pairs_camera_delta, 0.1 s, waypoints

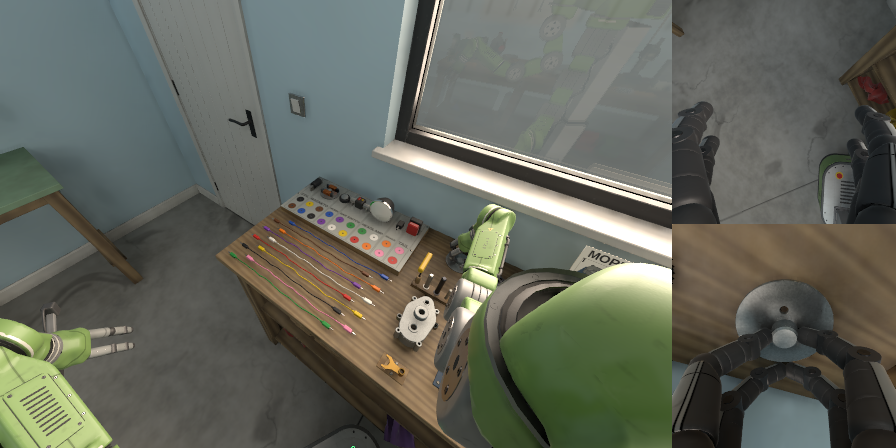R 453 114 936, 3 49 87, -99 -9 9, 20, tips 18 -17 146, 18 19 146, -18 7 143, -18 -4 143. L -554 284 576, -29 41 86, 89 -20 40, 126, tips 18 74 147, 18 -74 147, -18 -74 147, -18 74 147. Base. Camera 776, 0 -70 -72

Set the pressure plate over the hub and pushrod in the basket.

R: position x=+0 y=-9 z=-8 rotation rx=+0.2 ry=-0.3 rz=-0.4 grip=-14 thumb thumb_x=+0 thumb_y=+13 thumb_z=-5 index index_x=+0 index_y=-20 index_z=-7 middle middle_x=+0 middle_y=-9 middle_z=-4 ring ring_x=+0 ring_y=+8 ring_z=-4 | L: position x=+0 y=+0 z=+0 rotation rx=+0.0 ry=+0.0 rz=+0.0 | base forward=-1 left=+0 turn_left=+0.0
